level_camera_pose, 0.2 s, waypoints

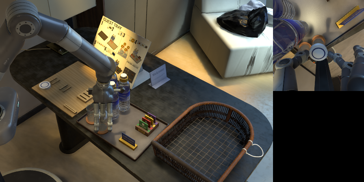R -150 1047 1033, -11 99 -2, 17 0 -99, 59, tips 0 -42 176, 30 113 166, 0 40 178, -30 115 165. Base. Camera 1934, 1 66 75, 100 -2 0
R463762508489599498517500401059t500500500i500500500m500500500r500500500 B500500500

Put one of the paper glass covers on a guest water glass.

R462764508489599498516500401044t500503499m500497500
